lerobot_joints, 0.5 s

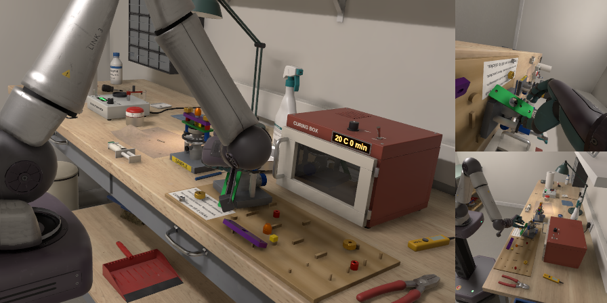R joints 2 31 -18 117 -92 -76 -37, 520 73 103, 80 38 -47, -43 90 1, 38, tips 15 20 124, 24 73 125, 6 74 125, -10 40 66, -21 39 59. Torso joints 665. Base. Camera -97 -702 456, 58 75 -31, 80 -59 7
{"j1.pos": 1.9, "j2.pos": 30.7, "j3.pos": -17.7, "j4.pos": 117.0, "j5.pos": -91.9, "j6.pos": -75.8, "j7.pos": -36.6, "grip.pos": 40, "thumb_x.pos": 14.8, "thumb_y.pos": 20.4, "thumb_z.pos": 124.4, "index_x.pos": 23.9, "index_y.pos": 73.3, "index_z.pos": 125.3, "middle_x.pos": 6.4, "middle_y.pos": 73.6, "middle_z.pos": 124.9, "ring_x.pos": -10.2, "ring_y.pos": 39.7, "ring_z.pos": 65.6, "little_x.pos": -21.2, "little_y.pos": 39.1, "little_z.pos": 59.4, "t1.pos": 665.5, "forward.pos": 0.0, "left.pos": 0.0, "turn_left.pos": 0.0}

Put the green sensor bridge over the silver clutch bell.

{"j1.pos": 1.3, "j2.pos": 32.8, "j3.pos": -16.8, "j4.pos": 115.1, "j5.pos": -90.4, "j6.pos": -75.0, "j7.pos": -36.6, "grip.pos": 40, "thumb_x.pos": 14.9, "thumb_y.pos": 20.3, "thumb_z.pos": 124.4, "index_x.pos": 23.9, "index_y.pos": 73.4, "index_z.pos": 125.2, "middle_x.pos": 6.4, "middle_y.pos": 73.6, "middle_z.pos": 124.8, "ring_x.pos": -10.3, "ring_y.pos": 39.7, "ring_z.pos": 65.8, "little_x.pos": -20.9, "little_y.pos": 39.3, "little_z.pos": 59.7, "t1.pos": 665.5, "forward.pos": 0.0, "left.pos": 0.0, "turn_left.pos": 0.0}
